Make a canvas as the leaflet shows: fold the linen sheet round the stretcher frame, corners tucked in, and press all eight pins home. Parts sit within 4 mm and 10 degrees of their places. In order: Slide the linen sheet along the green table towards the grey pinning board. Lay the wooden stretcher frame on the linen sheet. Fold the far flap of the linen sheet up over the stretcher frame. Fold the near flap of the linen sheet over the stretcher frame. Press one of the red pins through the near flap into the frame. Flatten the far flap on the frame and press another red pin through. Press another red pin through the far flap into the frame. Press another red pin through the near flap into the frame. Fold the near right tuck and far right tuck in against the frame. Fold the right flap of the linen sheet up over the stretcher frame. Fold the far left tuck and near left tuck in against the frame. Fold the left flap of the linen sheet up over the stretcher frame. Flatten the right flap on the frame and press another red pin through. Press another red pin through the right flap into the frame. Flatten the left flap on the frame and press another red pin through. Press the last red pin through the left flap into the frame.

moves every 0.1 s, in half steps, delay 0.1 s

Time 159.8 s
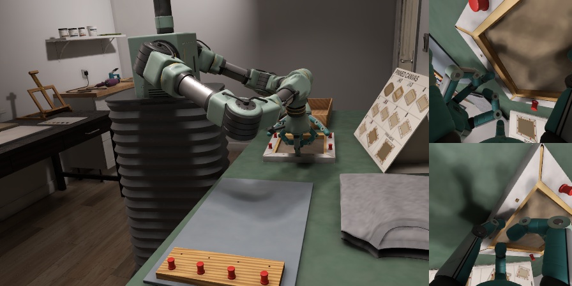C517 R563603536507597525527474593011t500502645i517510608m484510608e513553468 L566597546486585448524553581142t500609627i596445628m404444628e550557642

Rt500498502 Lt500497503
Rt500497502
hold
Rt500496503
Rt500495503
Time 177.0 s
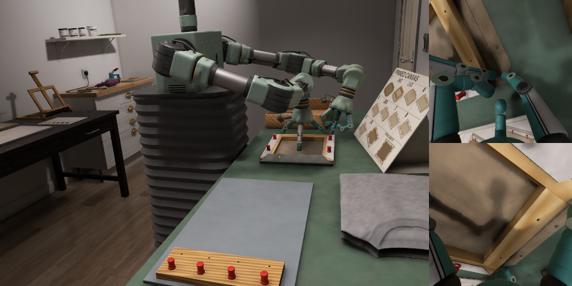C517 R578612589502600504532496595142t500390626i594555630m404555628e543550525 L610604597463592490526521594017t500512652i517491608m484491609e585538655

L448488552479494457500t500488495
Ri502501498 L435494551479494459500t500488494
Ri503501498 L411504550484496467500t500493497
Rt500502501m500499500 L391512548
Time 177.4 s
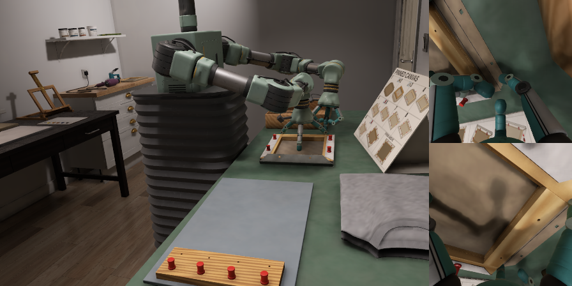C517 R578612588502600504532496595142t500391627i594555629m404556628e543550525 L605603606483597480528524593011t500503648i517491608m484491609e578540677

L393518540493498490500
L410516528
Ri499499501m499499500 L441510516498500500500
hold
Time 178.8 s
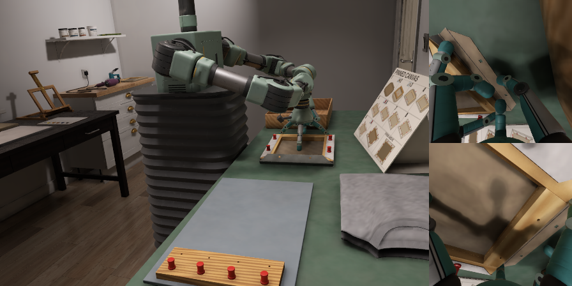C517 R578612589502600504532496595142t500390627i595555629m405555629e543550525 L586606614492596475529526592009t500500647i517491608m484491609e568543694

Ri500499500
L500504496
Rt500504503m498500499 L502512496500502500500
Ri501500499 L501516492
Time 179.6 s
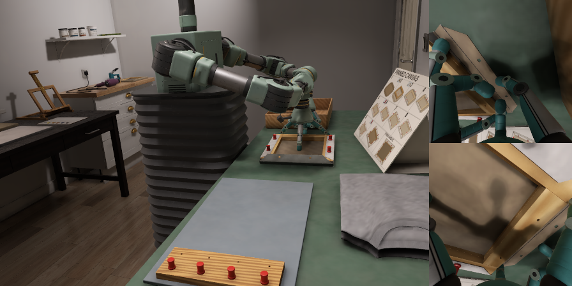C517 R578612589502600504532496595142t500390627i596555628m403555628e543550525 L587608612492596475530526592010t500499646i517491608m484491609e568544692

Rm501500500 L493494484t500502501
L495492484t500501501
Rt500505503 L495488486
L495486486t500497500
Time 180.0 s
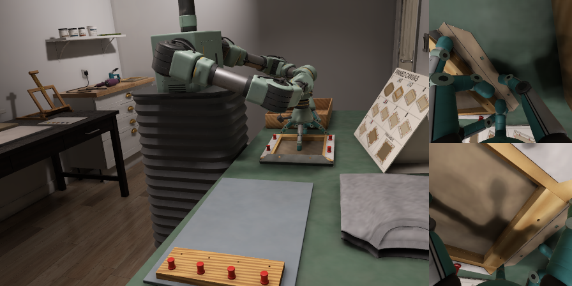C517 R578612589502600504532496595142t500390627i596555628m406555629e543550524 L586606611492597475530526592012t500505649i517491608m484491609e569544691

L495484486t500496498
L493482484t500493497
R496514500518498495500t500505503i500500499 L493480482
R496514500520498495500m498500498 L492480478
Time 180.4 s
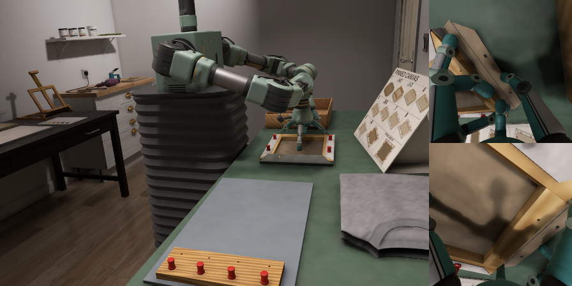C517 R578612588502600504532496595142t500390627i595555629m406555629e543550524 L586604610492597476530526592015t500509651i517491608m484491609e570544691

Rt500506503 L490480475
R498514500520498495500m497501498 L490482473t500488494
Rt500506504i504501497m496501497 L490486471
Ri505502496 L493488482t500481491
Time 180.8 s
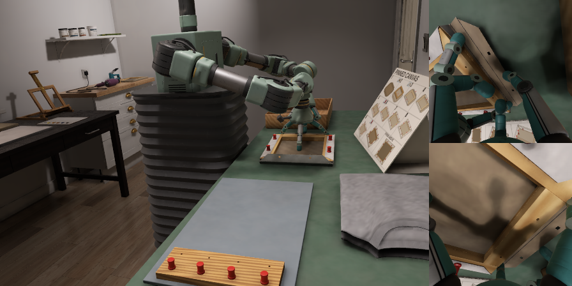C517 R578611588502600505532495595142t500391627i592554631m404555628e543550523 L585602608492597476530525592018t500514653i517491608m484491609e571543689

Ri505502496m500499500 L500488506498502500500t500478490
Ri502501498m501500501 L506496524t500476488
Ri499500500 L508512533t500476487
L508520528t500480488
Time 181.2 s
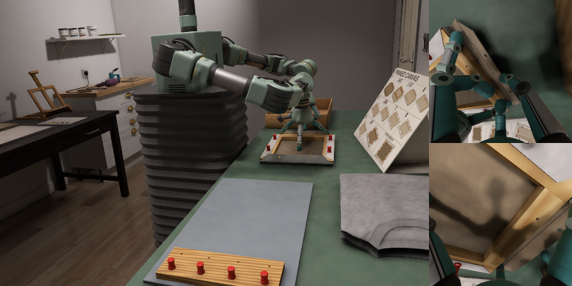C517 R578611588502600505532494595142t500390627i596555628m404555628e543551523 L586601610492597476530525592010t500502648i517491608m484491609e571542690

Rt500507504 L505518520t500491494
L503510510t500506504
Ri503501498 L500502504t500511507
Ri504501497 Lt500510506
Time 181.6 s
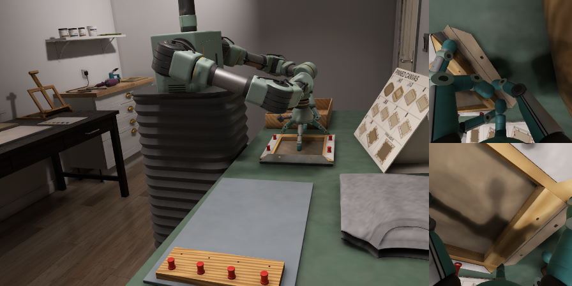C517 R578611588502600505532494595142t500391627i593554630m404556628e543550523 L587604613492597475530526592015t500492642i517491608m484491609e569543693

hold
Ri501500500
R498518502i499500500 L498504498t500501501
R498520502514498497500i499500501 L498514498
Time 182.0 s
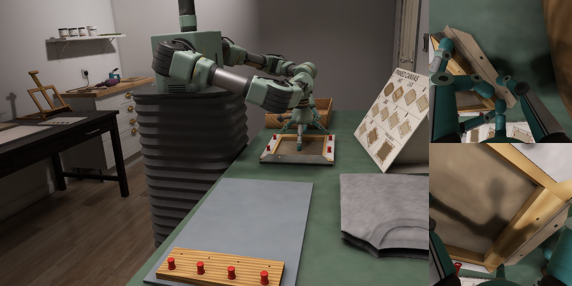C517 R578611588502600505532494595142t500391627i597556628m404556628e543550523 L587604613492597475530526592010t500499646i517491608m484491609e568543693

R498520502512498497500 L498522498
L500524498
Rt500507504 L498520496
L497512490
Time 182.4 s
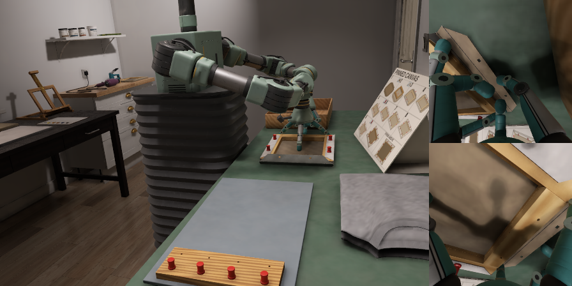C517 R578612588501600504532496595142t500391627i596556628m404556628e543550524 L587607613492597475530526592009t500500647i517491608m484491609e568544693

L495506484
Rm501499501 L493504480t500502501
Rt500507505i499499501 L493500480t500503501
L493496482
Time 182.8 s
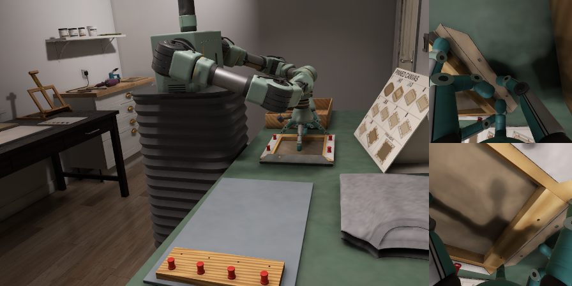C517 R578612588502600504532496595142t500391627i596556628m404556628e543550524 L586607612492597476530526592009t500500646i517491608m484491609e569545692

Rm501499501 L493492484t500501501
Ri499499500m501499500 L495488486
L493486486
Rm500499500 L493484484t500496498
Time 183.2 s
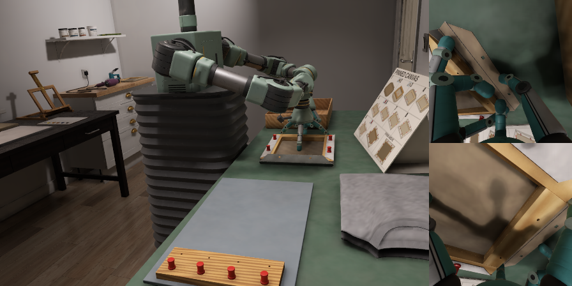C517 R578612588501600504532496595142t500390627i594555629m406555630e543550524 L586606610492597476530525592013t500505649i517491608m484491609e569545691

Ri502500498m498500498 L493482484t500494497
Rm497500497 L493480480
Ri503501497m496501497 L492480478t500491496
Rt500508505 L490480475
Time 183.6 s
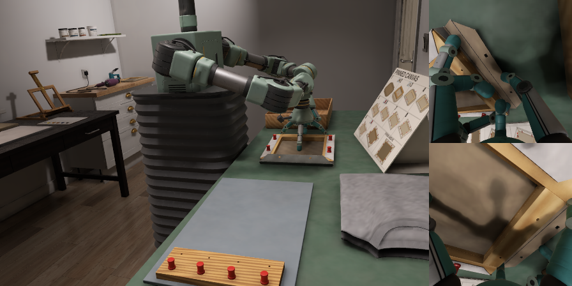C517 R578612588502600504532496595142t500390627i593554630m407554631e543550524 L586604609492597476530525592016t500510651i517491608m484491609e570544690

Ri504502496m495501496 L490482473t500485493
Rm497501497 L488486471
Ri505502496 L493488482t500481492
Ri505502495 L500488504t500479490
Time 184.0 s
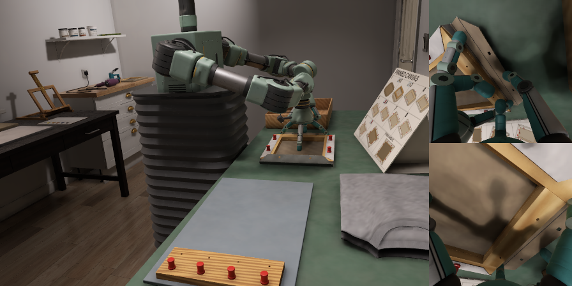C517 R578612588501600504532496595142t500390627i594554630m405554629e543550524 L585602607492597477530524592018t500514653i517491608m484491609e571543688

Rt500509506i504502496 L506496524t500478490
Ri501501499 L511512535t500486491
Ri501501499m497502497 L511520535t500502501
L506520524t500507503
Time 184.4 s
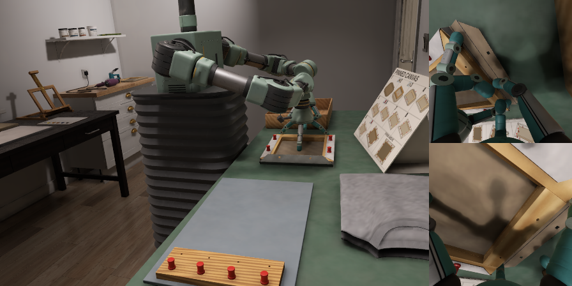C517 R578612588501600504532496595142t500391627i597555628m405554629e543550524 L586602610492597476531526592015t500492642i517491608m484491609e570543690

Ri499500501m497502497 Lt500507504
Rm500501500 L500502502
Rm501500501
Rt500509506
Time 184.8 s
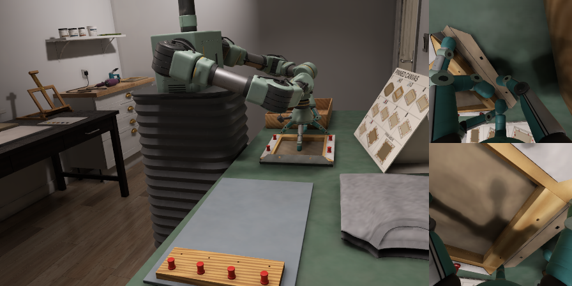C517 R578612588501600504532496595142t500391627i596556628m403556627e543550524 L587604612492597475530526592010t500499646i517491608m484491609e569543693

hold
Rm501499501
hold
L500508498
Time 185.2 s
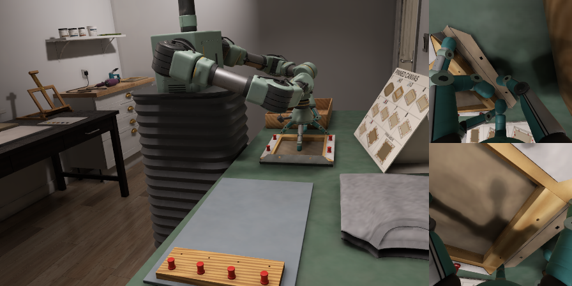C517 R578612588501600504532496595142t500391627i596556628m404556628e543550524 L587604612492597475530526592010t500499646i517491608m484491609e569543693

L500518498
L500524498
Rt500510506 L498524498
L498516494
